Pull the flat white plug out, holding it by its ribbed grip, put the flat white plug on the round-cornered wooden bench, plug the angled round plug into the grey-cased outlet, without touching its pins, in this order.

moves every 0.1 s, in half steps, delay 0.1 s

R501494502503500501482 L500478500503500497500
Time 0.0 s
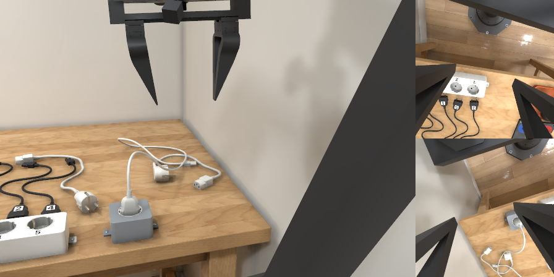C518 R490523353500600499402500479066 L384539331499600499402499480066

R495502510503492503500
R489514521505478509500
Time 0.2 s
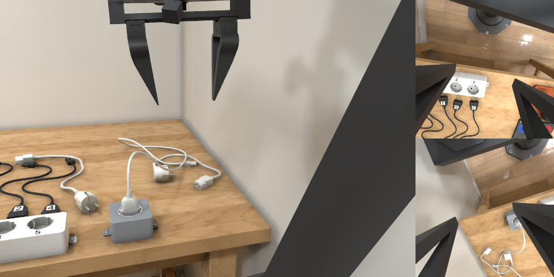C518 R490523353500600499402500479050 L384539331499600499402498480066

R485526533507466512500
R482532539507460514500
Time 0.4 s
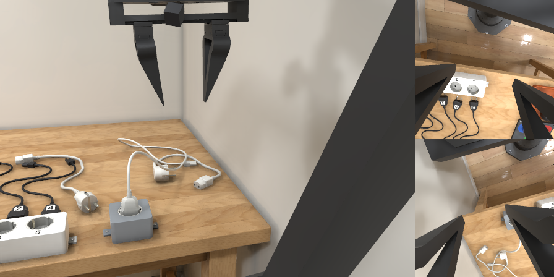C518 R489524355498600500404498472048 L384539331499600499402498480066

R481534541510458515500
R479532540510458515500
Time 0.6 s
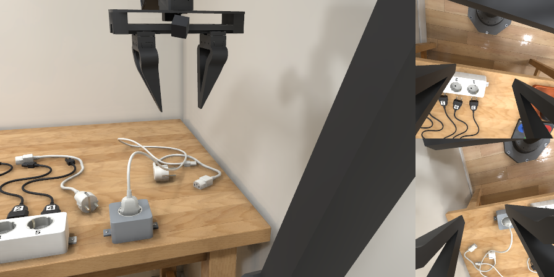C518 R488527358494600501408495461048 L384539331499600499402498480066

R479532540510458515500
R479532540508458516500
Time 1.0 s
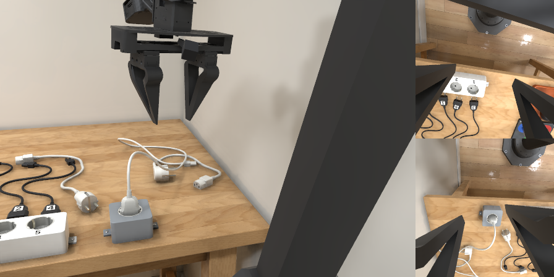C518 R484532364485599503422491438048 L384539331499600499402498480066

R482528543510460515500
R479522548513460517500
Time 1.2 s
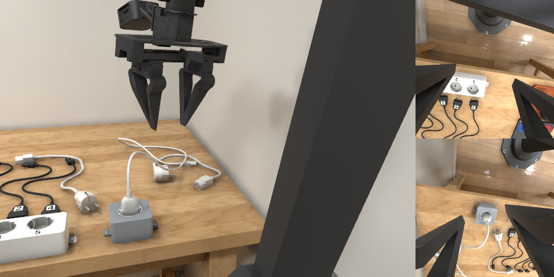C518 R483535367481598503430489429048 L384539331499600499402498480066

R479522548513458517500
R478522549513458517500
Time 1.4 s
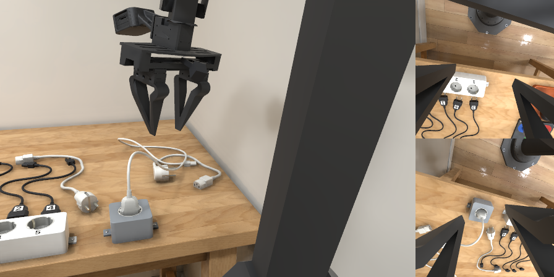C518 R482538371476597503440488421048 L384539331499600499402498480066

R478520549513460517500
R478520549513460517500
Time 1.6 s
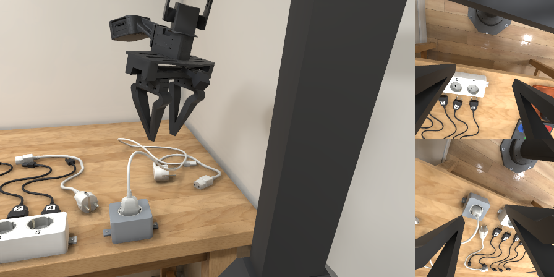C518 R480541374472596502452488413048 L384539331499600499402498480066

R478520549513460517500
R479520548513458517500
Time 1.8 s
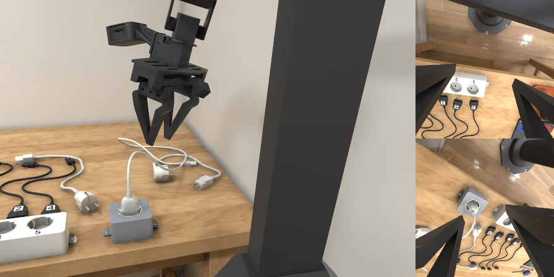C518 R478543377468595500463488408048 L384539331499600499402498480066

R480520550511460517500
R480520550511460517500
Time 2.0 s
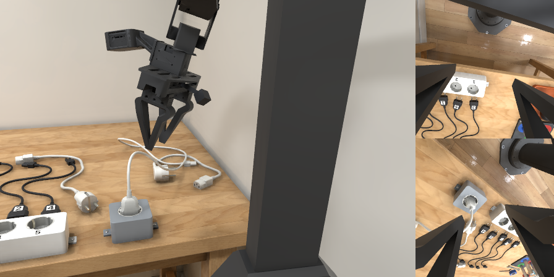C518 R477546380464593498476489404048 L384539331499600499402498480066

R479522548511460517500
R479522548511458517500
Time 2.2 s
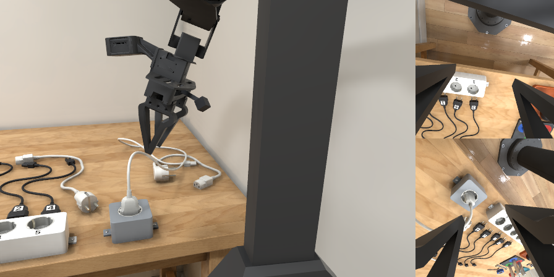C518 R475549383460592495488490401048 L384539331499600499402498480066

R479520546510458515500
R479520546510458515500
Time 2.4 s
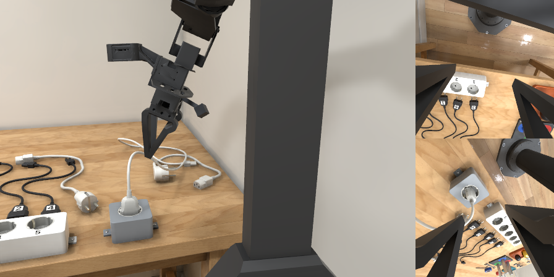C518 R474551386457590492501492400048 L384539331499600499402498480066

R476522543510458515500
R472524540510460515500
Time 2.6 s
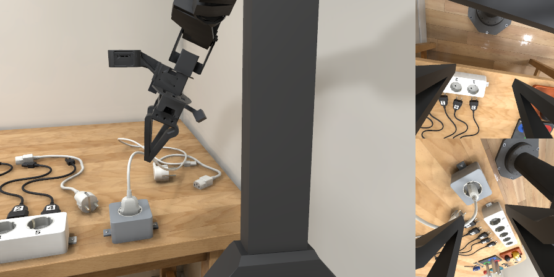C518 R472554389455589488514494401048 L384539331499600499402498480066

R470534528507468514500
R465550515505480509500
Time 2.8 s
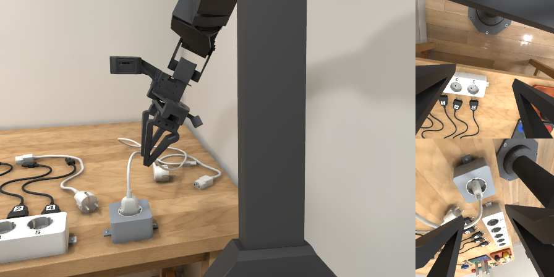C518 R471557392453587485525497403048 L384539331499600499402498480066

R465556504
R470548500503496503500
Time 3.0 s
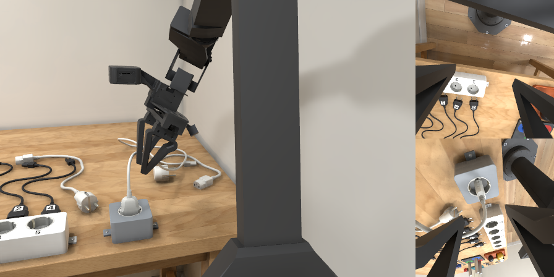C518 R468562393452586483530498405048 L384539331499600499402498480066

R479534495
hold
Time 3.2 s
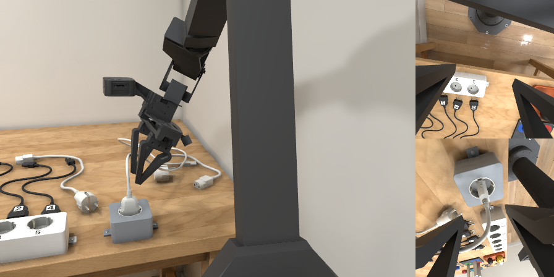C518 R466566392452586483531498405048 L384539331499600499402498480066

hold
hold
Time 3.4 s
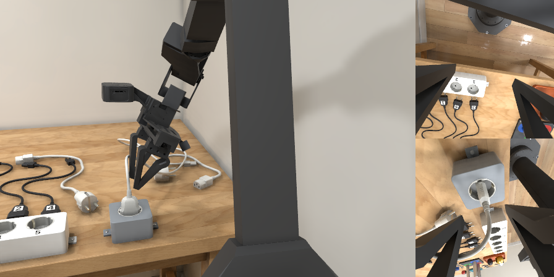C518 R466568392452586483531498405048 L384539331499600499402498480066

R496498500503500501500
R497504499508504504500
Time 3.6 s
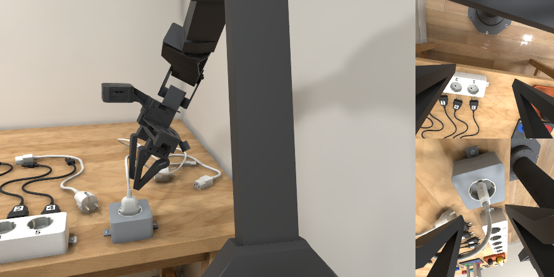C518 R466568392452586483531498405048 L384539331499600499402498480066

R499512498514508508500
R496526495512508508500
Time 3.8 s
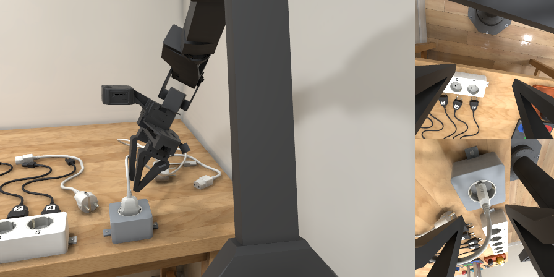C518 R466569392451586484531499405048 L384539331499600499402498480066

R492532495509508507500
R484530497
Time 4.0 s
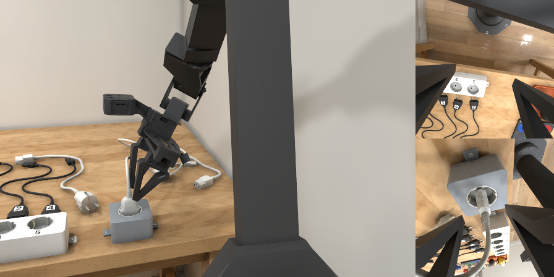C518 R466572391450585486529502404048 L384539331499600499402498480066

R480528497
R480524497
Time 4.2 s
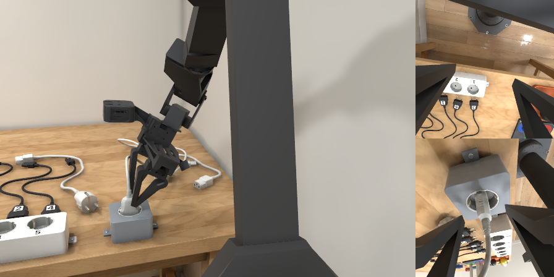C518 R465575391448585489527504404048 L384539331499600499402498480066

R482514496
R489506498
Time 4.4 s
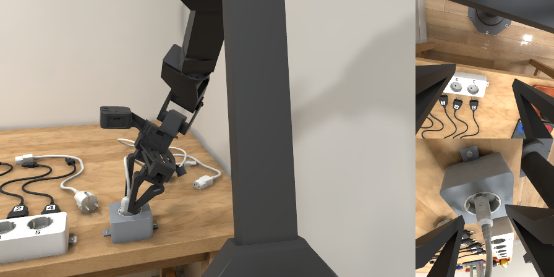C518 R464577391448585489527504404048 L384539331499600499402498480066

R493502498
hold
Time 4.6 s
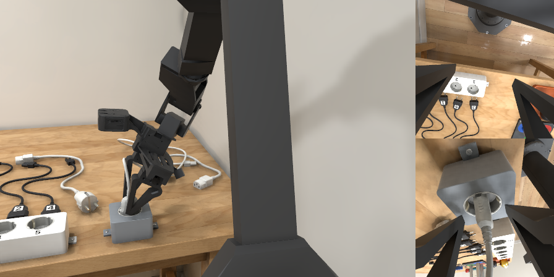C518 R463578391448585489527504404048 L384539331499600499402498480066

hold
R503488503502502499500
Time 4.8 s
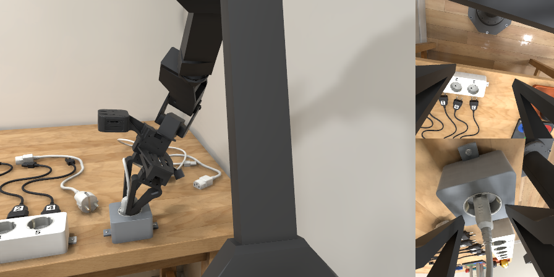C518 R463578391448585489527504404048 L384539331499600499402498480066

R508482505504504499500
R508480505
hold
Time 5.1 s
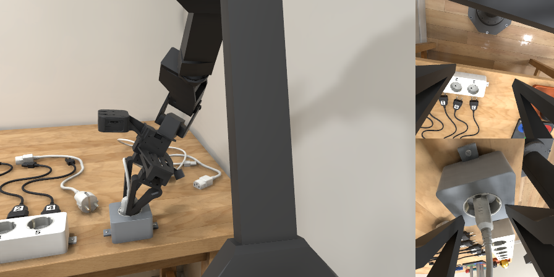C518 R463578390448585489526503404048 L384539331499600499402498480066

R504478505
hold
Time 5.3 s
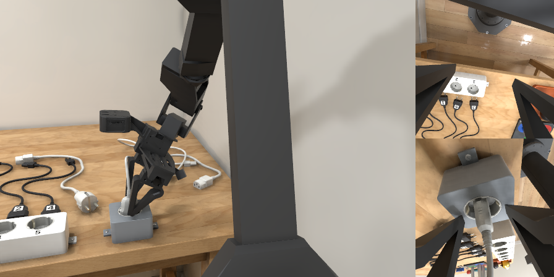C518 R464579391449585489525503403048 L384539331499600499402498480066

hold
R500478504507500502460
R500478504507500502460
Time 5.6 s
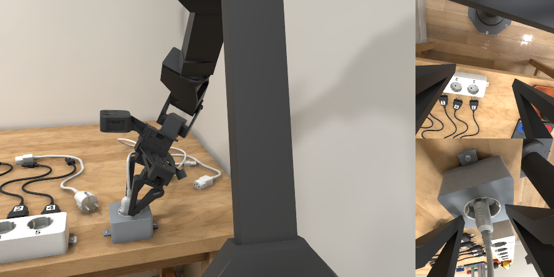C518 R464579391449585489525503403048 L384539331499600499402498480066

R500478506507500502460
R500478506507500502482
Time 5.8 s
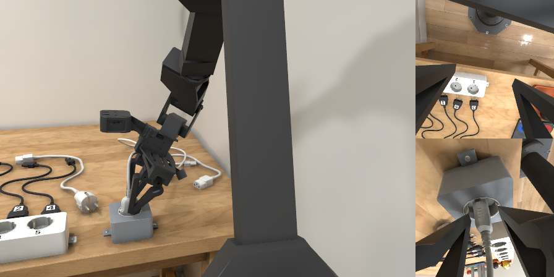C518 R464579390449585489525503403033 L384539331499600499402498480066

hold
hold
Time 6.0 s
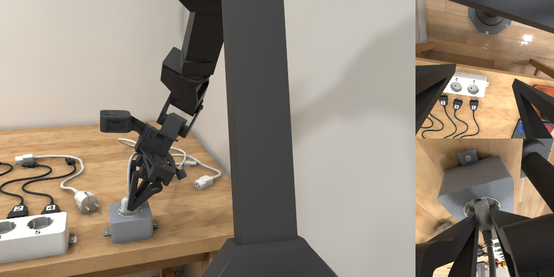C518 R464579390449585490525503403013 L384539331499600499402498480066

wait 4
R497458514510500503500
R496440523515500505500
R495430525517500505500
R495422525
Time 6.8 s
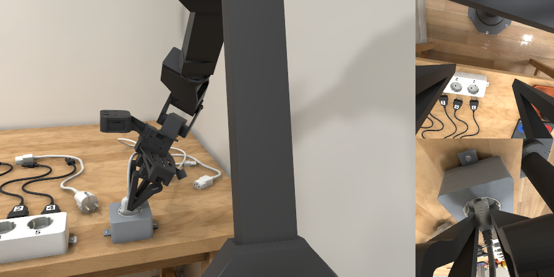C518 R464578390449585489526503403013 L384539331499600499402498480066

R496418523
R497420520515500505500
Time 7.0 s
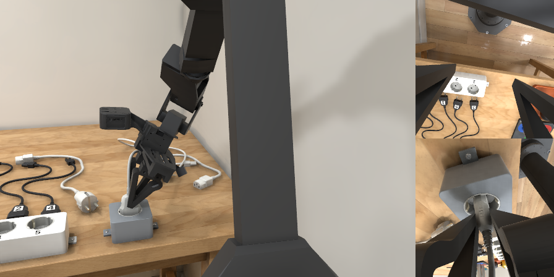C518 R464576391449585490526504403013 L384539331499600499402498480066

R499432515512500504500
R504448505504500500500
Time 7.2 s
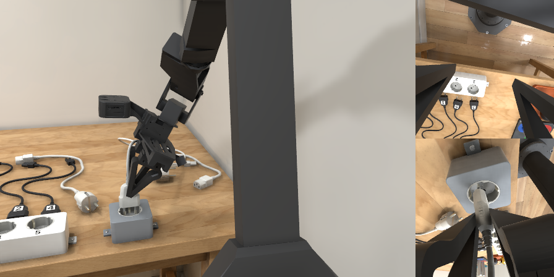C518 R464571391448585492526507404013 L384539331499600499402498480066

R505448502502502499500
R505444502
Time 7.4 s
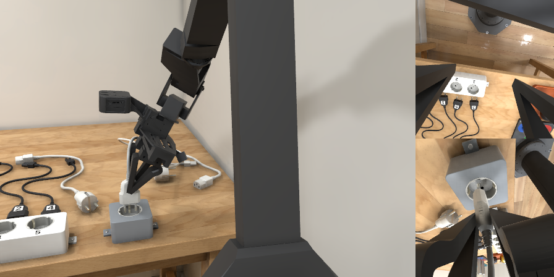C518 R464570391448585490526505404013 L384539331499600499402498480066

R504448505
R501456508507500502500
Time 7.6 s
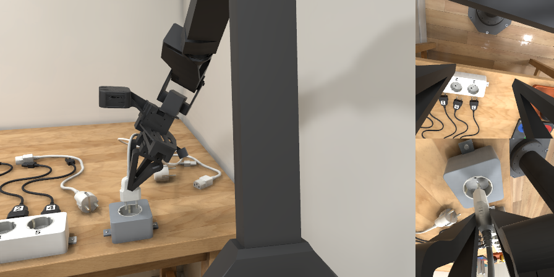C518 R465568390449585489525503403013 L384539331499600499402498480066

hold
hold
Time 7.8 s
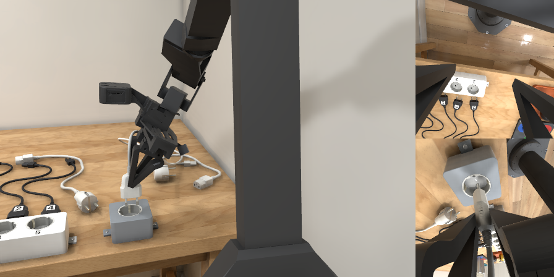C518 R465567390449585489526503403013 L384539331499600499402498480066

R489472528504512494500
R480472544501524487500
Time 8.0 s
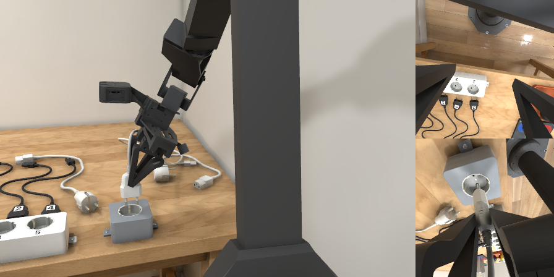C518 R465566390449585489525503403013 L384539331499600499402498480066

R471478555499532481500
R467492559501534478500
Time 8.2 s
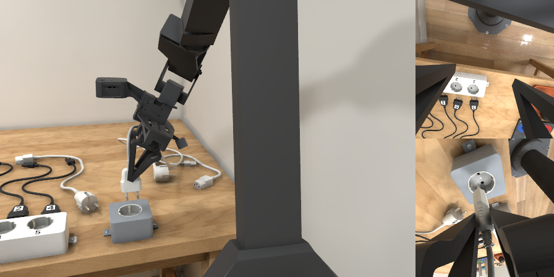C518 R464565393452587492517500401013 L384539331499600499402498480066

R468498559501534478500
R471500560501536478500
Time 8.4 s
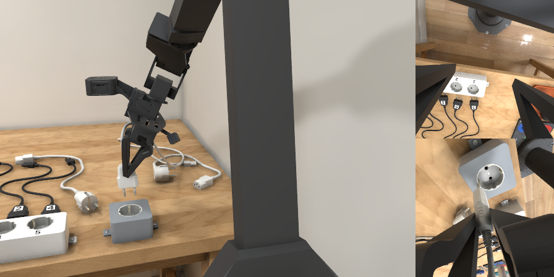C518 R461565396457590495507498400013 L384539331499600499402498480066

R473500559500534477500
R475502558498534477500
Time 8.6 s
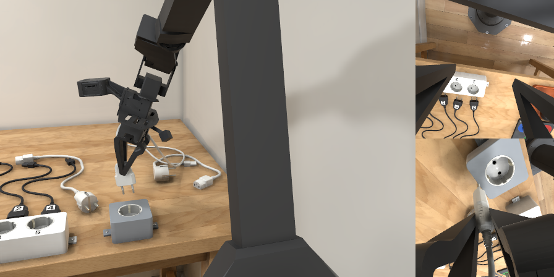C518 R459566400463593498496496400013 L384539331499600499402498480066

R475502558498534477500
R475502558498534477500
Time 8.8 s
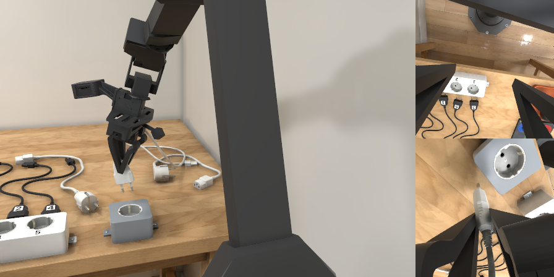C518 R457568404469595499485495401013 L384539331499600499402498480066

R475502558500534477500
R474504557500534477500
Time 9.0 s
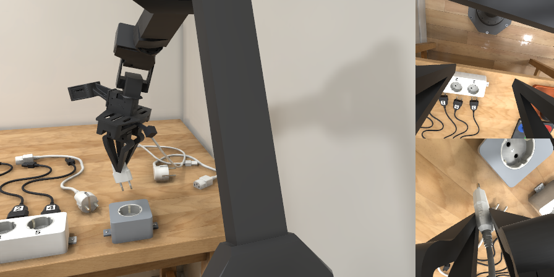C518 R456569408476597500474494404013 L384539331499600499402498480066

R473506555500534477500
R475508554498534477500
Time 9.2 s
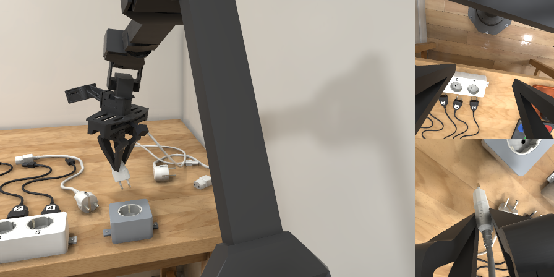C518 R454571412483598501464495407013 L384539331499600499402498480066

R476508556498536477500
R476506556498534477500
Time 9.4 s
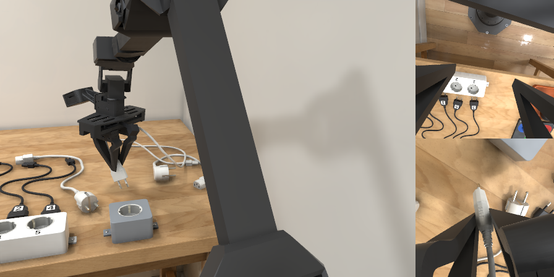C518 R452573416489599501454496411013 L384539331499600499402498480066

R479502548499528481500
R482498537501520485500
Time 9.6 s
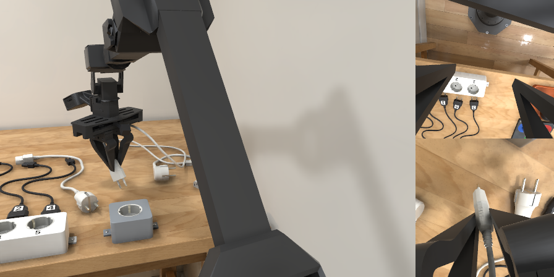C518 R450575419496600500445498417013 L384539331499600499402498480066

R488492526504512492500
hold
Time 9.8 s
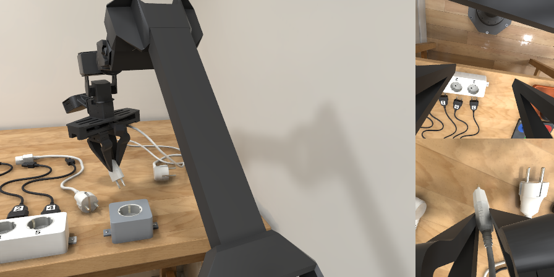C518 R449576422501600499440499420013 L384539331499600499402498480066

hold
hold
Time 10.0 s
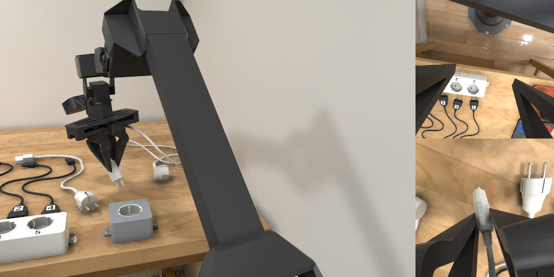C518 R449577422502600499439500420013 L384539331499600499402498480066

hold
R496484508504500500506
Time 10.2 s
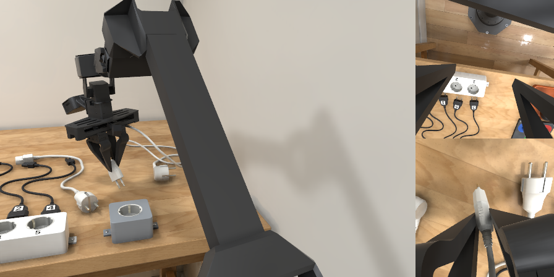C518 R449577422502600499439500420013 L384539331499600499402498480066

R495500508503502503500
R490516508
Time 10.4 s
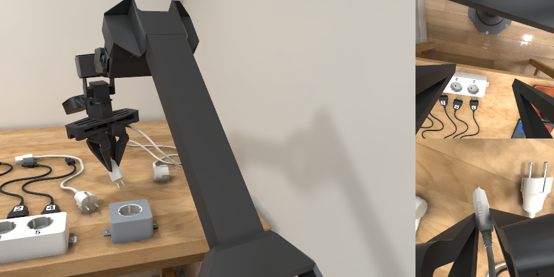C518 R449577422502600499439500420013 L384539331499600499402498480066

R483524513505504507500
R477526517
